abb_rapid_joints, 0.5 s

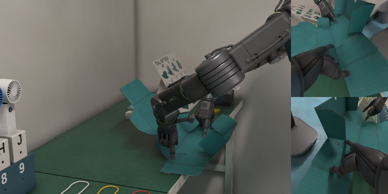R joints 33 45 -65 93 66 -57 -45, 417 -178 806, -2 -25 -97, 12 96 -26, 47, tips 19 17 105, 28 122 79, 4 30 61, -8 28 56, -17 28 52. L joints 51 50 -85 92 83 -42 -42, 446 189 834, -3 15 -99, -23 96 15, 50, tips 20 -12 105, 22 -121 81, 4 -30 61, -7 -28 56, -16 -28 53. Torso joints 831. Base. Camera -2 1522 1369, 36 -90 -24, -93 -37 -1
T_ROB_R: MoveAbsJ [33.0,44.5,-64.8,92.7,66.4,-57.3,-45.1], vmax, fine, tool0;
T_ROB_R: g_MoveTo 46.8;
T_ROB_R: Set_thumb [18.6,16.9,105.4];
T_ROB_R: Set_index [27.8,122.4,78.7];
T_ROB_R: Set_middle [4.3,30.3,60.5];
T_ROB_R: Set_ring [-7.6,27.6,56.1];
T_ROB_R: Set_little [-16.6,28.3,52.2];
T_ROB_L: MoveAbsJ [50.9,50.3,-85.5,91.8,82.9,-42.4,-42.2], vmax, fine, tool0;
T_ROB_L: g_MoveTo 50.4;
T_ROB_L: Set_thumb [20.0,-12.1,105.0];
T_ROB_L: Set_index [21.9,-120.7,81.1];
T_ROB_L: Set_middle [4.4,-29.5,60.9];
T_ROB_L: Set_ring [-7.4,-27.8,56.3];
T_ROB_L: Set_little [-16.4,-28.2,52.7];
Set_torso [830.8];
Set_base [0.0,0.0,0.0];

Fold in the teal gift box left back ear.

T_ROB_R: MoveAbsJ [33.1,44.1,-65.3,92.1,65.5,-57.8,-45.0], vmax, fine, tool0;
T_ROB_R: g_MoveTo 31.7;
T_ROB_R: Set_thumb [19.1,18.8,105.3];
T_ROB_R: Set_index [32.4,112.9,88.0];
T_ROB_R: Set_ring [-8.1,26.8,56.8];
T_ROB_R: Set_little [-15.8,28.2,52.6];
T_ROB_L: MoveAbsJ [51.2,48.4,-81.2,73.3,96.8,-50.3,-68.7], vmax, fine, tool0;
T_ROB_L: g_MoveTo 51.1;
T_ROB_L: Set_thumb [20.0,-11.9,105.0];
T_ROB_L: Set_middle [4.4,-29.5,60.8];
T_ROB_L: Set_ring [-7.5,-27.8,56.5];
T_ROB_L: Set_little [-15.6,-28.1,53.1];
